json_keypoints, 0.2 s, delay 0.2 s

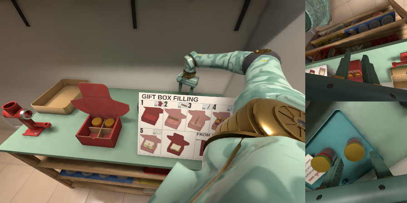R 371 -642 116, 1 0 -100, 99 12 1, 57. L 520 254 237, 2 -39 -92, 100 0 2, 24. Base. Head -48 42. Camera 122 -63 581, 50 -55 -67, -74 -67 0
{"right": {"points": [370.7, -641.8, 236.1, 333.2, -646.3, 115.9, 409.6, -636.8, 116.3]}, "left": {"points": [517.7, 301.5, 347.7, 542.4, 254.4, 237.9, 498.4, 254.2, 236.9]}, "base": [0.0, 0.0, 0.000], "head": [-0.839, 0.732]}

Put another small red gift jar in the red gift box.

{"right": {"points": [403.2, -641.4, 235.8, 366.2, -648.5, 115.6, 442.0, -635.4, 116.0]}, "left": {"points": [518.0, 301.9, 347.4, 542.6, 254.7, 237.6, 498.7, 254.5, 236.6]}, "base": [-1.0, 19.4, -0.048]}
